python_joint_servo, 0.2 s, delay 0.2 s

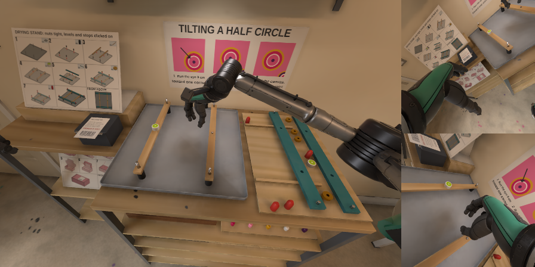R joints 66 45 -59 103 55 -71 29, 561 -132 131, 1 0 -100, 93 37 1, 32, tips 15 23 124, 23 70 126, 6 70 125, -10 40 66, -21 39 60. L joints 57 105 -44 130 98 -54 9, 398 323 218, 0 -1 -100, -93 37 0, 96, tips 15 12 123, 21 -106 124, 4 -106 125, -13 -107 122, -28 -104 102. Torso joints 280. Base. Head -15 38. Camera 122 -22 490, 70 -21 -68, -26 -97 2
right.servo_j([1.160, 0.789, -1.027, 1.790, 0.952, -1.233, 0.507])
right.gripper.move(0.032)
right.move_thumb(0.015, 0.023, 0.124)
right.move_index(0.023, 0.070, 0.126)
right.move_middle(0.006, 0.070, 0.125)
right.move_ring(-0.010, 0.040, 0.066)
right.move_little(-0.021, 0.039, 0.060)
left.servo_j([0.994, 1.828, -0.770, 2.260, 1.710, -0.946, 0.151])
left.gripper.move(0.096)
left.move_thumb(0.015, 0.012, 0.123)
left.move_index(0.021, -0.106, 0.124)
left.move_middle(0.004, -0.106, 0.125)
left.move_ring(-0.013, -0.107, 0.122)
left.move_little(-0.028, -0.104, 0.102)
torso.move(0.280)
base.move(0.000, 0.000, 0.000)
head.move(-0.263, 0.663)

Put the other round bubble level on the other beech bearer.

right.servo_j([1.056, 1.133, -0.952, 1.968, 1.142, -1.119, 0.370])
right.move_ring(-0.010, 0.040, 0.067)
right.move_little(-0.021, 0.039, 0.059)
left.servo_j([0.993, 1.828, -0.771, 2.261, 1.707, -0.944, 0.152])
head.move(-0.265, 0.662)
